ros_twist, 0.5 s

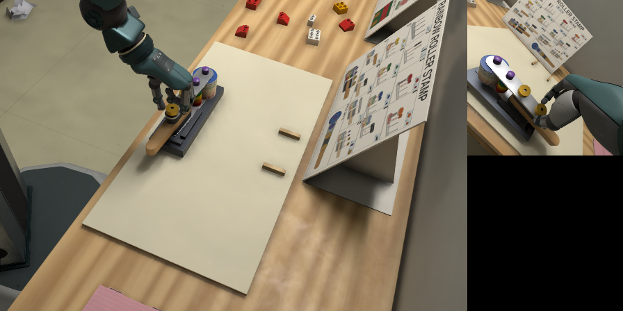R 383 -162 106, 0 0 -100, 87 -49 0, 17, tips 13 25 125, 17 69 125, 7 45 70. Base. Camera 289 -805 763, 22 59 -78, 97 -24 10

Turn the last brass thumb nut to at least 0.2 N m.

twist: {linear: {x: 0.000, y: 0.000, z: 0.000}, angular: {x: 0.00, y: 0.00, z: 0.00}}
gripper: {position: 0.000}
thumb: {thumb_x: -0.010, thumb_y: 0.029, thumb_z: -0.001}
index: {index_x: 0.014, index_y: -0.030, index_z: -0.003}
middle: {middle_x: 0.000, middle_y: 0.000, middle_z: 0.000}
cmd_vel: {linear: {x: 0.000, y: 0.000}, angular: {z: 0.000}}
